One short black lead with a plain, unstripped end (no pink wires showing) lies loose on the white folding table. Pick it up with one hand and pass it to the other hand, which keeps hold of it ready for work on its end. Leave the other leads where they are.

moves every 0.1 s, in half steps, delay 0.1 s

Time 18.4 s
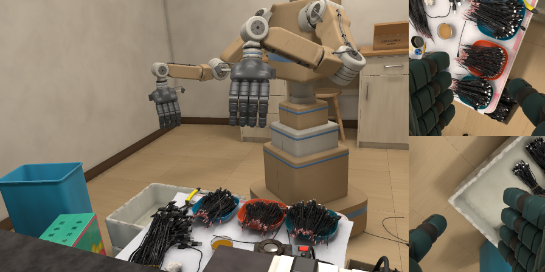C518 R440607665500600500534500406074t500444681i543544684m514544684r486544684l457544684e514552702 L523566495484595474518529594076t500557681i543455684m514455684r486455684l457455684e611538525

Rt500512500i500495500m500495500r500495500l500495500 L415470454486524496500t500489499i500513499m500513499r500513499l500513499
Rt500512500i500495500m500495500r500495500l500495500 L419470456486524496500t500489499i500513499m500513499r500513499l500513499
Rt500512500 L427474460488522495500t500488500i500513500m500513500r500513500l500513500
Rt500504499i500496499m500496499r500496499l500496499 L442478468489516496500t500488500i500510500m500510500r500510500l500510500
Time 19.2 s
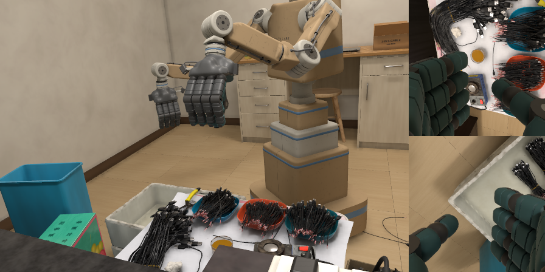C518 R440607665500600500534499406046t500461680i543533684m514533684r486533684l457533684e514552702 L497559481483593468543537582028t500532681i543478684m514478684r486478684l457478684e578530534

Rt500502500i500501500m500501500r500501500l500501500 Lt500492497i500504499m500504499r500504499l500504499
Lt500496500i500501500m500501500r500501500l500501500
hold
R503496503 L503494503t500497501i500499500m500499500r500499500l500499500
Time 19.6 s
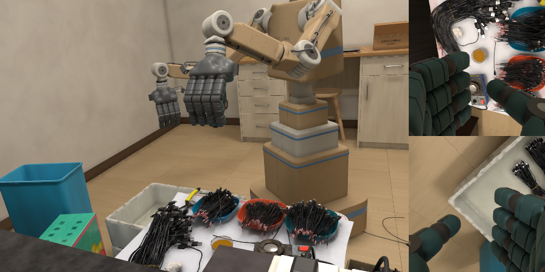C518 R440607665501600500534499406045t500463680i543534684m514534684r486534684l457534684e514552702 L497558480483593467543537582021t500527680i543480683m514480683r486480683l457480683e578530534

R504494505 L504492505t500497500i500501500m500501500r500501500l500501500
R504494505 L504492505t500498500i500499500m500499500r500499500l500499500
hold
hold
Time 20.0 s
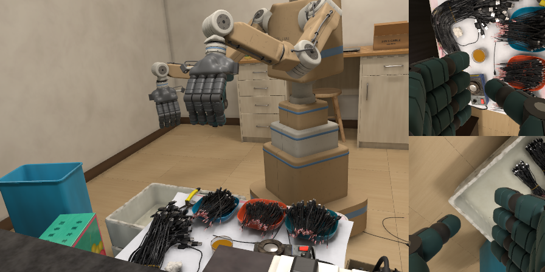C518 R440607665501600500534499406045t500463680i543534684m514534684r486534684l457534684e514552702 L497558481483593467543537582019t500525680i543479683m514479683r486479683l457479683e578530533

hold
R503502500e494496492 L503502503e488504505
R504514502e494510492 L503514503e488516505
R504528502e492524494 L503528503e487528503
R503538503e492534494 L501536502e488538502
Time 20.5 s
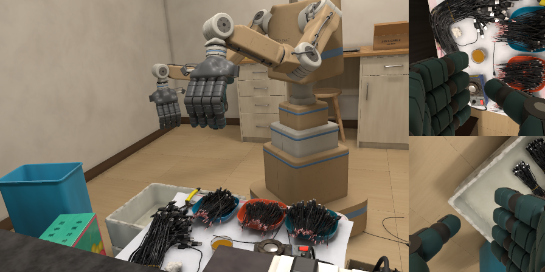C518 R441610665501600500534499406045t500463680i543534684m514534684r486534684l457534684e514554702 L497561481483593467543537582020t500525680i543479683m514479683r486479683l457479683e578532533

R503546503e492538494 L501544502e488544502
R503548503e492538494 L503546503e491546502
R501542502e492536494 L503540503500502500500e488542502
R501534502500500500500e491536495 L503532503e487538500
